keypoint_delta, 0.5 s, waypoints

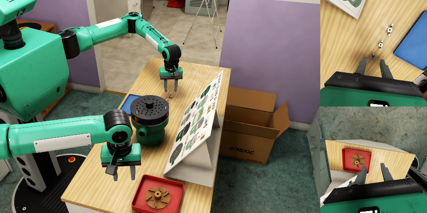R -107 693 518, 1 100 0, -100 1 -7, 42. L 59 812 1157, 0 100 0, -100 0 -5, 40. Base. Camera 873, 0 63 78, 100 -1 0

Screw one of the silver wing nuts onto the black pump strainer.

R500500499500500501500500501 L502511502499501503499501502 B500500500
